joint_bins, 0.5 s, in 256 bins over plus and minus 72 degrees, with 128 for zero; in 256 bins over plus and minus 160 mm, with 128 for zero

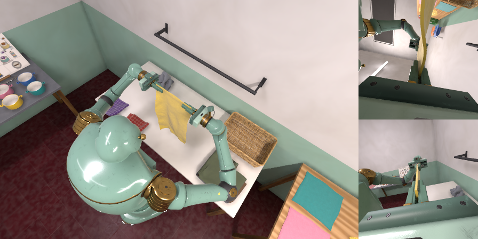R joints 65 46 -51 110 -54 48 -67, 434 -42 539, 0 100 0, 100 0 1, 4. L joints 45 36 -15 108 -80 80 -65, 433 118 539, 0 -100 0, 100 0 0, 3. Torso joints 428. Base. Camera -21 -326 1288, 43 29 -86, 64 -77 6

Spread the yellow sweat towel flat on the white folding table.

128 128 128 128 128 128 128 12 128 128 128 128 128 128 128 0 128 128 128 128
